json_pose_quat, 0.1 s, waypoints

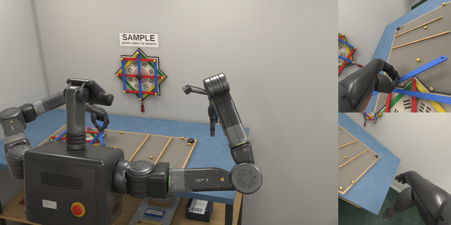R 365 -413 277, 0 0 -100, 100 0 0, 96, tips 15 -12 123, 21 106 124, 4 106 125, -13 107 122, -28 104 102. L 620 199 82, -1 -2 -100, -53 85 -1, 0, tips 15 -42 123, 24 -54 125, 7 -58 125, -10 -43 56, -22 -42 51. Base. Camera -836 -599 853, 88 27 -39, 28 -96 -3
{"right": {"position": [0.365, -0.413, 0.277], "rotation": [0.001, -0.707, -0.707, 0.000], "gripper": 0.096, "thumb": [0.015, -0.012, 0.123], "index": [0.021, 0.106, 0.124], "middle": [0.004, 0.106, 0.125], "ring": [-0.013, 0.107, 0.122], "little": [-0.028, 0.104, 0.102]}, "left": {"position": [0.620, 0.199, 0.082], "rotation": [0.006, 0.277, -0.961, 0.007], "gripper": 0.000, "thumb": [0.015, -0.042, 0.123], "index": [0.024, -0.054, 0.125], "middle": [0.007, -0.058, 0.125], "ring": [-0.010, -0.043, 0.056], "little": [-0.022, -0.042, 0.051]}, "base": [0.000, 0.000, 0.000]}

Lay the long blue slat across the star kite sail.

{"left": {"position": [0.599, 0.267, 0.082], "rotation": [0.011, 0.156, -0.988, 0.011], "thumb": [0.016, -0.047, 0.121], "index": [0.023, -0.052, 0.124], "middle": [0.006, -0.055, 0.123], "little": [-0.021, -0.042, 0.052]}}
